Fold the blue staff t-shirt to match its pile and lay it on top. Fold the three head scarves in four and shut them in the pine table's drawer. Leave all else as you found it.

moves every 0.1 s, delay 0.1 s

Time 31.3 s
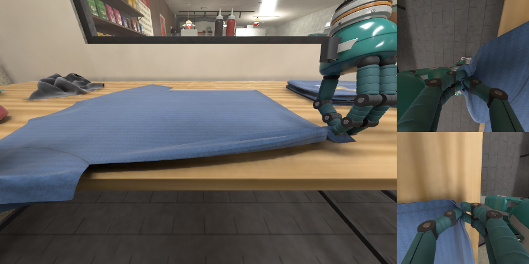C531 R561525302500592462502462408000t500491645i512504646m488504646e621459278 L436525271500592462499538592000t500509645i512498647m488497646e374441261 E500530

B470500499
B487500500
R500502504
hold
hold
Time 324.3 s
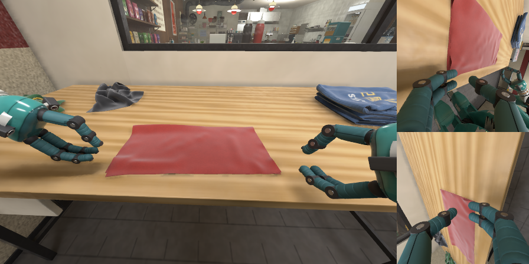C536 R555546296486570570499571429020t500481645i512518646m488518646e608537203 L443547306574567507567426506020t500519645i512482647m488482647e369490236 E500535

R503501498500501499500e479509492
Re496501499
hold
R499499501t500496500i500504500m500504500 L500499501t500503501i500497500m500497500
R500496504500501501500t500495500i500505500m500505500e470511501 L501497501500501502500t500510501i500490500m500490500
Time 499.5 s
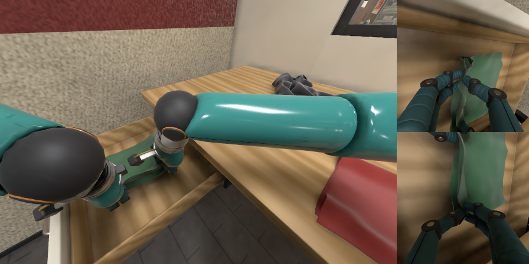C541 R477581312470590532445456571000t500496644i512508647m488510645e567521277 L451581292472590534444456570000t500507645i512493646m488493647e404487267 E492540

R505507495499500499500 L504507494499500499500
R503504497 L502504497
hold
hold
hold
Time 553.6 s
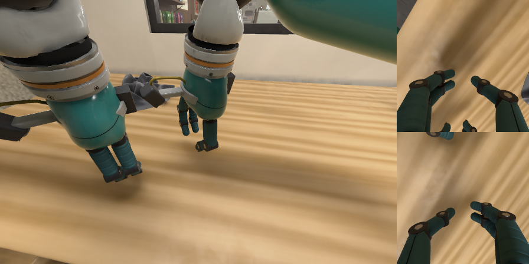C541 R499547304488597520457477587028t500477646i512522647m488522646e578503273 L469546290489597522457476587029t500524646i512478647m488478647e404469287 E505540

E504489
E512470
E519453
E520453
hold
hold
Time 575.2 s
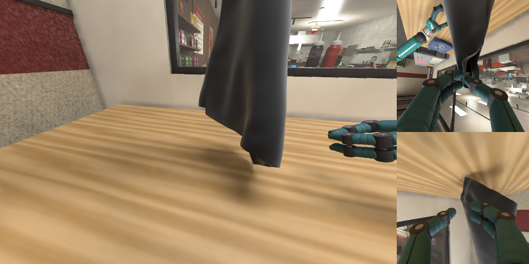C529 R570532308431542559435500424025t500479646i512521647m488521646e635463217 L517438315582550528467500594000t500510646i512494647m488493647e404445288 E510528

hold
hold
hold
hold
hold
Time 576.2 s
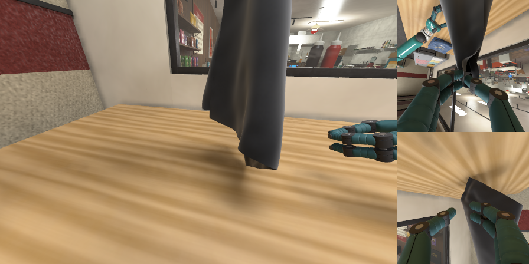C529 R570532308431542559435500424025t500479646i512521647m488521646e635463217 L517438315582550528467500594000t500510646i512494647m488493647e404445288 E510528

hold
hold
hold
hold
hold
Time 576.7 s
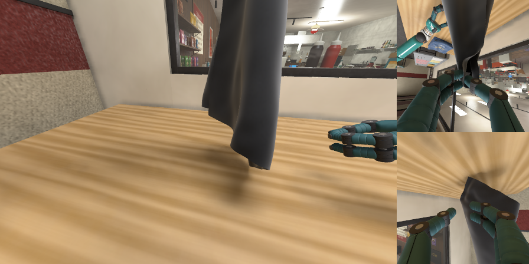C529 R570532308431542559435500424025t500479646i512521647m488521646e635463217 L517438315582550528467500594000t500510646i512494647m488493647e404445288 E510528

hold
hold
hold
hold
hold
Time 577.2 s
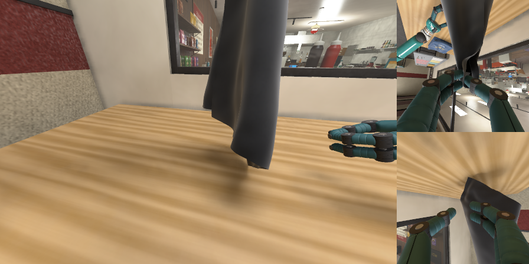C529 R570532308431542559435500424025t500479646i512521647m488521646e635463217 L517438315582550528467500594000t500510646i512494647m488493647e404445288 E510528

hold
hold
hold
hold
hold
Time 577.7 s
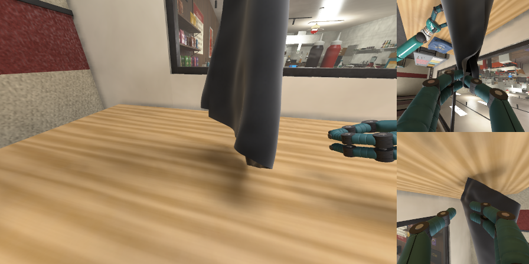C529 R570532308431542559435500424025t500479646i512521647m488521646e635463217 L517438315582550528467500594000t500510646i512494647m488493647e404445288 E510528

hold
hold
hold
hold
hold
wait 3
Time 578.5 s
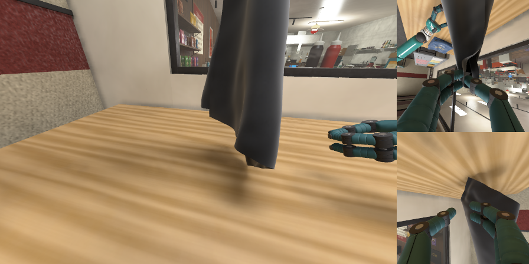C529 R570532308431542559435500424025t500479646i512521647m488521646e635463217 L517438315582550528467500594000t500510646i512494647m488493647e404445288 E510528

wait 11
L500499501498498500500
L500498502495496499500
L499497503492493497500
L499497504490491496500
L499496504488490496500
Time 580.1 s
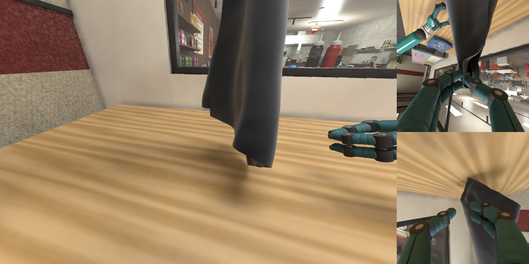C529 R570532308431542559435500424025t500479646i512521647m488521646e635463217 L516437316581550530462508592000t500510646i512494647m488493647e404444287 E510528

L499496504488489496500
L499496504488489496500
L499496504488490495500
L500496503488490495500
L499496504488489496500
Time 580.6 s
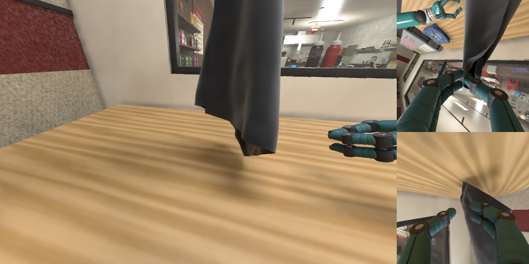C529 R570532308431542559435500424025t500479646i512521647m488521646e635463217 L516435318579551534446531578000t500510646i512494647m488493647e405442287 E510528

L499496504488489496500
L499496504488490496500e502492498
L499496504488490496500
L499497504488489496500
L500497504488489496500
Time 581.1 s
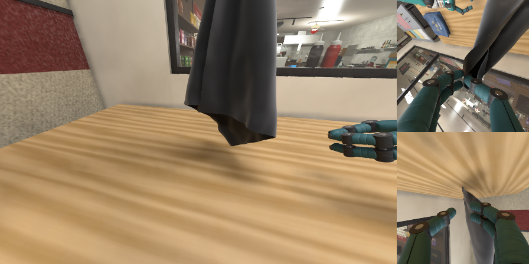C529 R570532308431543559435500424025t500479646i512521647m488521646e635463217 L515433321575553538435554554000t500510646i512494647m488493647e407437286 E510528

L500497504488490496500
L499497504489490495500
L499497504488489495500
L499498503488489496500
L499498503488490496500
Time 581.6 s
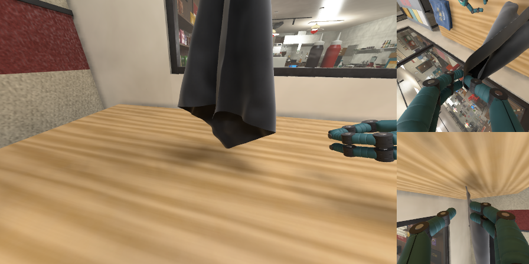C529 R570532308431542559435500424025t500479646i512521647m488521646e635463217 L515431323572556541432568529000t500510646i512494647m488493647e408435286 E510528

L499498504488490496500
L499498504488490496500
L500499504488490496500
L499500504488489496500
L499499504489489495500e502494498
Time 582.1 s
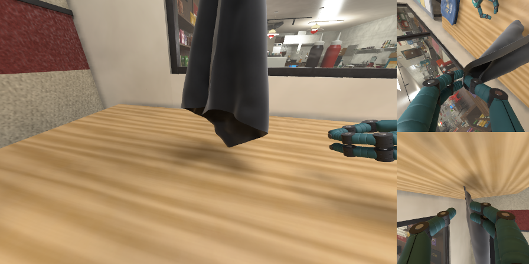C529 R570532308431542559435500424025t500479646i512521647m488521646e635463217 L514431325568560541436576495000t500510646i512494647m488493647e411433287 E510528

L499499504490489495500
L499500504490489494500
L499500504490489493500
L499500504491489493500
L499499503491488493500
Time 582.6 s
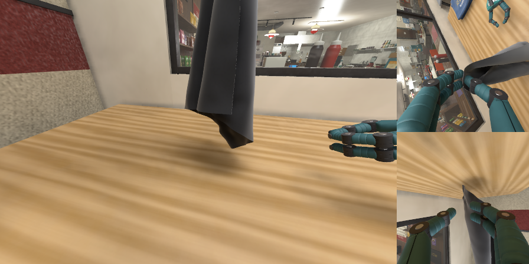C529 R570532308431542559435500424025t500479646i512521647m488521646e635463217 L514430327566561543447579469000t500510646i512494647m488494647e412432286 E510528

L499499503490488494500
L499500503490488494500
L499501504491489493500
L499500504491489493500
L499500504490488493500
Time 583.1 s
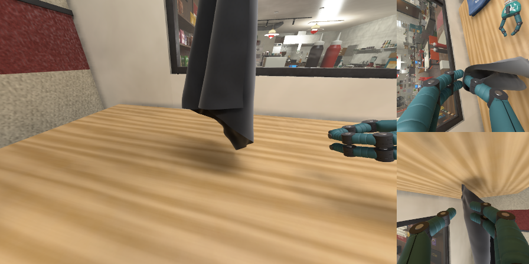C529 R570532308431542559435500424025t500479646i512521647m488521646e635463217 L513430329564561547469576443000t500510646i512494647m488494647e412431286 E510528

L500500503490488493500
L499500503491489494500e501495498
L499500504491489494500
L499499504491488493500
L499500503490488493500
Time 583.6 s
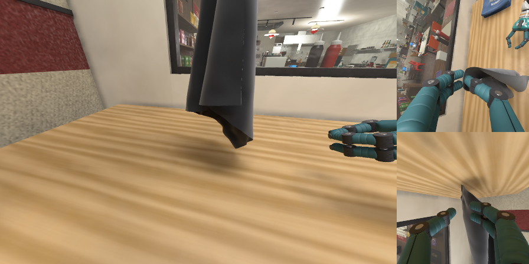C529 R570532308431543559435500424025t500479646i512521647m488521646e635463217 L513430331561562549490568427000t500510646i512494647m488494647e413429285 E510528

L499500503490488493500
L499500504491489493500
L499500504491489494500
L499500504490488494500
L500499503490488493500
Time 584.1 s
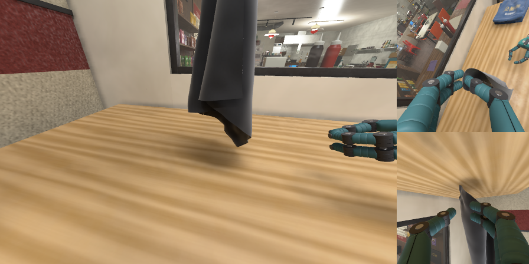C529 R570532308431542559435500424025t500479646i512521647m488521646e635463217 L512430333558563551516553417000t500510646i512494647m488494647e414428285 E510528

L499500503491488493500
L499500504491488493500
L499500504491489493500
L499500503490489494500
L499500503491489494500e503495498
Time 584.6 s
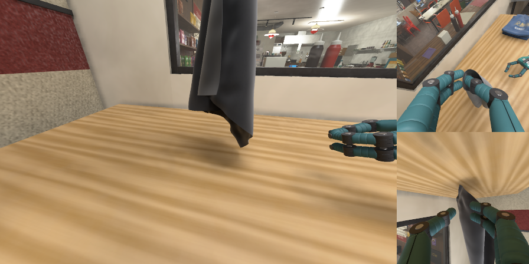C529 R570532308431542559435500424025t500479646i512521647m488521646e635463217 L511430335555565552541533415000t500510646i512494647m488494647e416427285 E510528

L500500502493491495500
L499499501495494497500
hold
L500500501
L500500500500500499500
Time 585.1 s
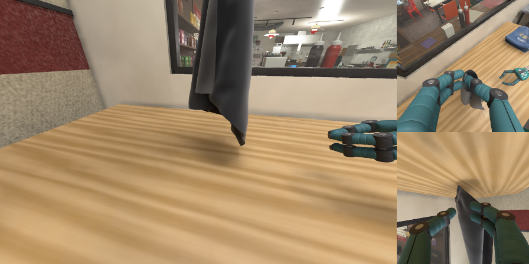C529 R570532308431542559435500424025t500479646i512521647m488521646e635463217 L511430336553567552555520419000t500510646i512494647m488494647e417426285 E510528

L500500500
hold
hold
hold
hold
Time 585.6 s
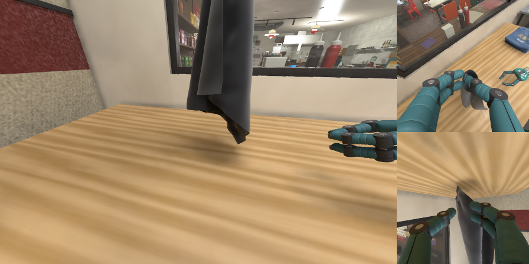C529 R570532308431542559435500424025t500479646i512521647m488521646e635463217 L511430337553567552555519419000t500510646i512494647m488494647e417426285 E510528

hold
hold
hold
hold
hold
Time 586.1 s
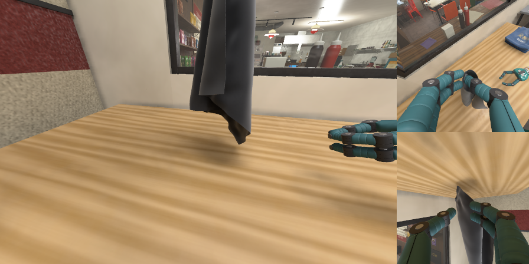C529 R570532308431542559435500424025t500479646i512521647m488521646e635463217 L511430337553567552555519419000t500510646i512494647m488494647e417426285 E510528

hold
hold
hold
hold
hold
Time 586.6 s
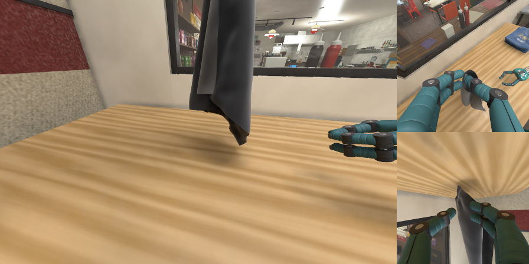C529 R570532308431542559435500424025t500479646i512521647m488521646e635463217 L511430337553567552555519419000t500510646i512494647m488494647e417426285 E510528

hold
hold
hold
hold
hold
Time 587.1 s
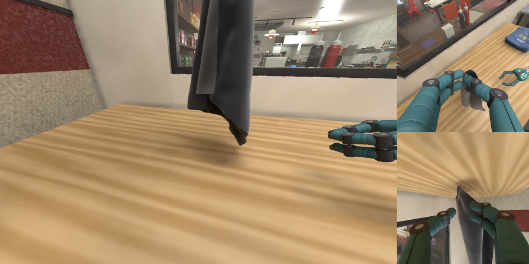C529 R570532308431542559435500424025t500479646i512521647m488521646e635463217 L511430337553567552555519419000t500510646i512494647m488494647e417426285 E510528

hold
hold
hold
hold
hold
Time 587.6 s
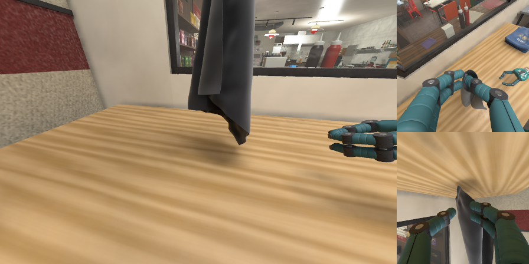C529 R570532308431542559435500424025t500479646i512521647m488521646e635463217 L511430337553567552555519419000t500510646i512494647m488494647e417426285 E510528

R498498500500499501500 L500500500500499500500
R495496501501499501500 L500500500500498500500
R492494501501498501500 L500500501500496500500
R490492501501497502500 L501500501500495500500
R489490502501497502500 L501500501500494500500
R489490502501497502500 L501501501500494500500
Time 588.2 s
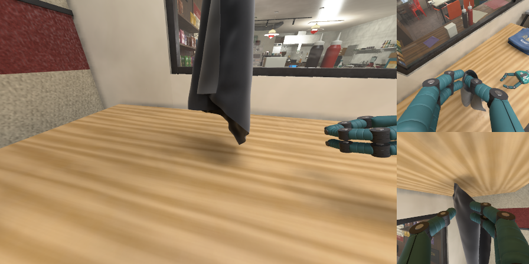C529 R567529308429540557437500422025t500479646i512521647m488521646e635463218 L511430337550567555559519422000t500510646i512494647m488494647e418425285 E510528

R489490501502497502500 L501500501500494500500
R489491501502498502500 L501500501500494500500
R489491502501498503500 L500501501500494500500
R489490502501497503500 L500501501500494500500
R489490502502497502500 L501500501500494500500
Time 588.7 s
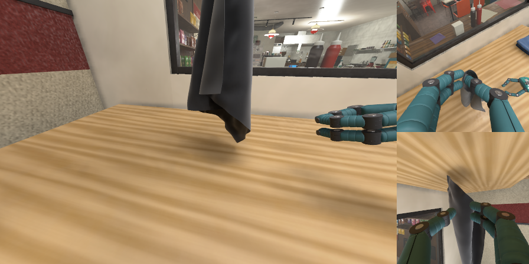C529 R560524309424536555441499419025t500479646i512521647m488521646e634463221 L511431338544567560568519429000t500510646i512494647m488494647e420423284 E510528

R489490501502497502500 L501500500500495501500
R488491501501497502500 L501501501500495501500
R488491501501497502500 L501501501500494500500
R489491502501497502500 L500500501500494500500
R489490502502497502500 L500500501501494500500
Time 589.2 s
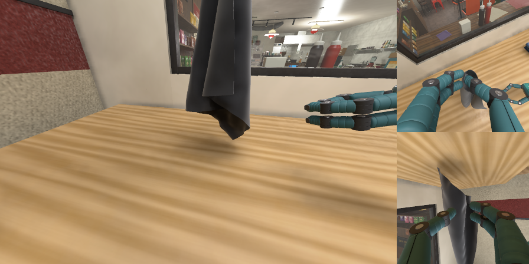C529 R554518310420531551446499416025t500479646i512521647m488521646e633463223 L512431338536567564575519437000t500510646i512494647m488494647e424421284 E510528

R489490502502497502500 L501500501501494500500
R489491501501497502500 L501501501500494500500
R489490501501497502500 L501500501500494500500
R489491501501497503500 L501500501500494500500
R489491502502497503500 L501500501500495500500
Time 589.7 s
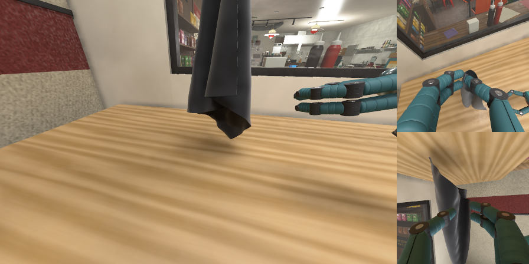C529 R548513310416527547451499413025t500479646i512521647m488521646e632463226 L512431339529567569582520446000t500510646i512494647m488494647e427420284 E510528

R489491502502497502500 L501501501500495500500
R488490502501497502500 L500501501500494500500e506494497
R489490502501498502500 L500500501500494500500
R492493501501498501500 L501500501500496500500
R495496500501498501500 L501500501500497500500
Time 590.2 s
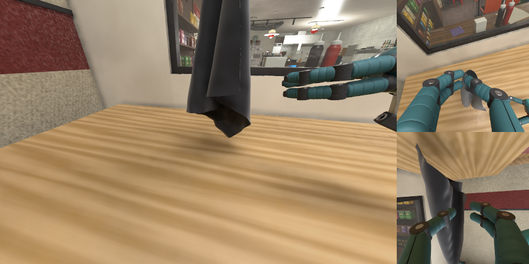C529 R541507311412522543456500410025t500479646i512521647m488521646e631463230 L512431340521567571588520456000t500510646i512494647m488494647e431417283 E510528

R498498500
hold
hold
hold
hold
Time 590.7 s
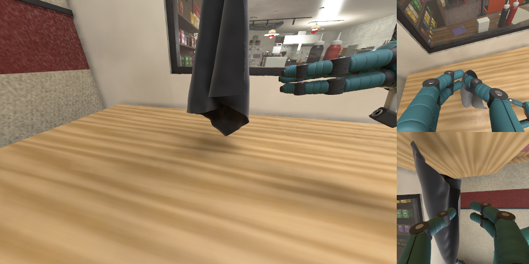C529 R540506311412521542457500410025t500479646i512521647m488521646e631463230 L512431340519567572588520458000t500510646i512494647m488494647e432417283 E510528

hold
hold
hold
hold
hold
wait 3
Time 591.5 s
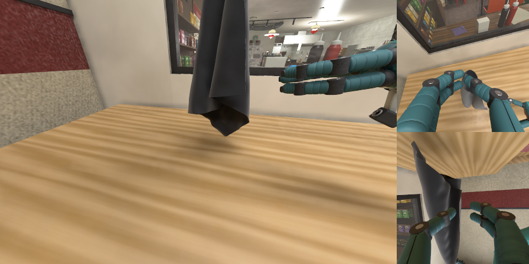C529 R540506311412521542457500410025t500479646i512521647m488521646e631463230 L512431340520567572588520458000t500510646i512494647m488494647e432417283 E510528

hold
hold
hold
hold
hold
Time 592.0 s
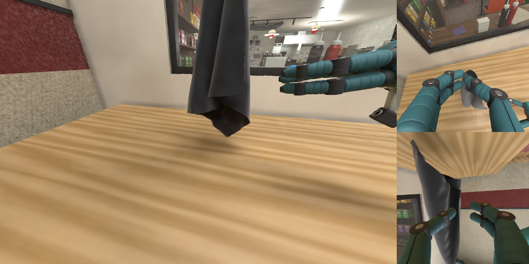C529 R540506311412521542457500410025t500479646i512521647m488521646e631463230 L512431340520567572588520458000t500510646i512494647m488494647e432417283 E510528

hold
hold
hold
hold
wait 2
R497501501500501500500t500499500i500501500m500501501
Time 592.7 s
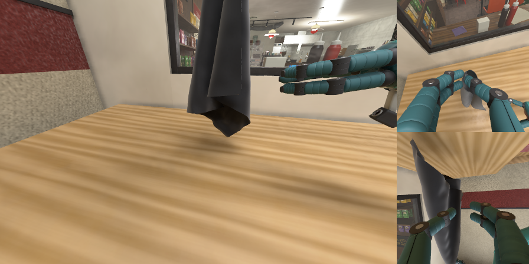C529 R540506311412521542457500410025t500479646i512521647m488521646e631463230 L512431340520567572588520458000t500510646i512494647m488494647e432417283 E510528

R494501502
R491502504500502500500
R488502506500503500500
R487503506500503500500
R487503506500504500500
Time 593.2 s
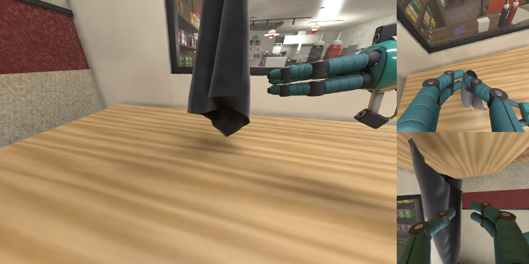C529 R535507313413521545454500411027t500478646i512521647m488522647e630466233 L512431340520567572588520458000t500510646i512494647m488494647e432417283 E510528

R488502506
R487501506500502500500
R487502507
R487502507500501500500
R487501508
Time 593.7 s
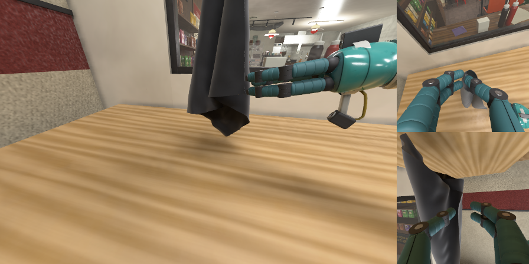C529 R528508317415521549450500413027t500478646i512521647m488522647e628471237 L512431340520567572588520458000t500510646i512494647m488494647e432417283 E510528

R487501508500501500500
R487501507
R489502507
R491501506
R494500504500501500500
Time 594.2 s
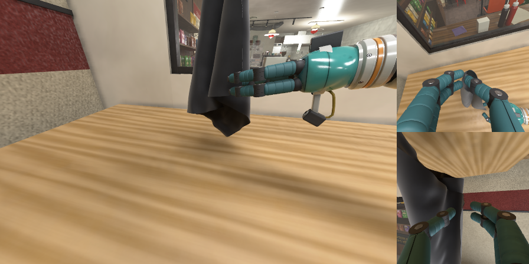C529 R521509321415521549449500414027t500478646i512521647m488522647e624475243 L512431340519567572588520458000t500510646i512494647m488494647e432417283 E510528

R497500502
hold
hold
Rt500505500i500496500m500495500
Rt500506500i500495500m500494500
Ri500495500m500494500
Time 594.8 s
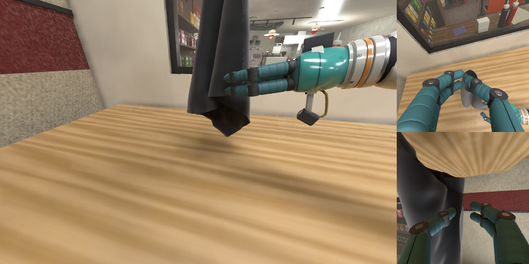C529 R520509322416521550449500414023t500480646i512520647m488520647e623476244 L512431340520567572588520458000t500510646i512494647m488494647e432417283 E510528

Rt500506500i500495500m500494500
Rt500506500i500495500m500494500
Rt500506500i500495500m500494500
Rt500506500i500495500m500494500
Rt500506500i500495500m500494500
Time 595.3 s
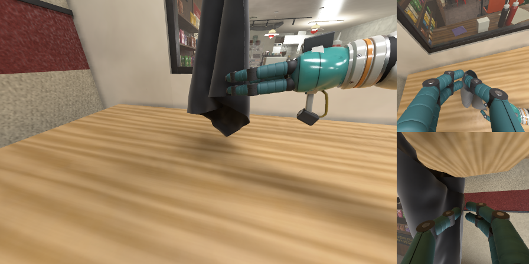C529 R520509322416521550449500414006t500489646i512513647m488511647e623476244 L512431340520567572588520458000t500510646i512494647m488494647e432417283 E510528

Rt500506500i500495500m500494500
Rt500506500i500495500m500493500
Rt500506500i500494500m500493499
Rt500505499i500494499
Rt500503498i500493499
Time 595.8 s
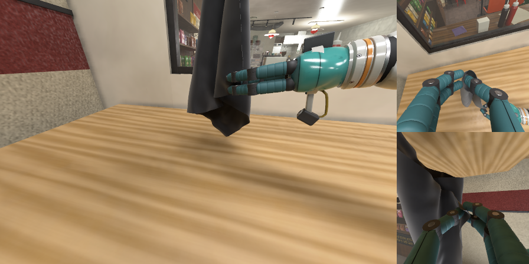C529 R520509322416521550449500414000t500494647i512507648m488506648e623476244 L512431340520567572588520458000t500510646i512494647m488494647e432417283 E510528

Rt500506497i500496498m500494497
Rt500510495i500494497m500491496
Rt500514494i500492496m500489495
Rt500514494i500491496
hold
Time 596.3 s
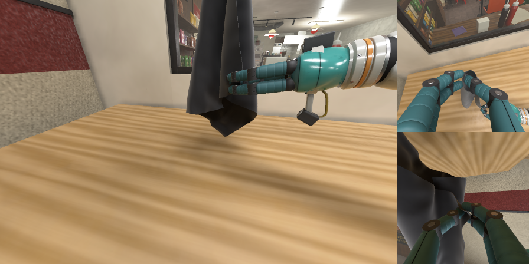C529 R520509322416521550449500414000t500495647i512506647m488505648e623476244 L512431340520567572588520458000t500510646i512494647m488494647e432417283 E510528

hold
hold
hold
hold
hold
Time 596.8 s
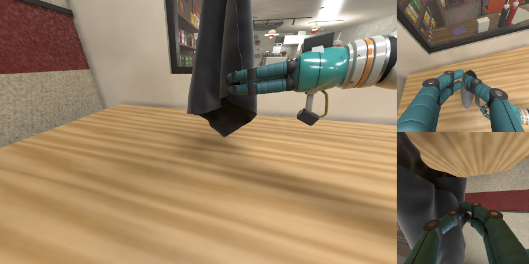C529 R520509322416521550449500414000t500496647i512506647m488505648e623476244 L512431340520567572588520458000t500510646i512494647m488494647e432417283 E510528

hold
hold
hold
hold
hold
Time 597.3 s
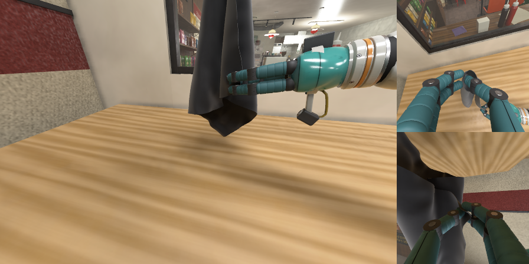C529 R520509322416521550449500414000t500496647i512506647m488505648e623476244 L512431340520567572588520458000t500510646i512494647m488494647e432417283 E510528

hold
hold
hold
hold
hold
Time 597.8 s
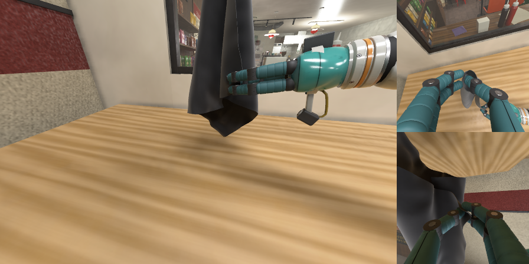C529 R520509322416521550449500414000t500496647i512506647m488505648e623476244 L512431340520567572588520458000t500510646i512494647m488494647e432417283 E510528

hold
hold
hold
hold
hold
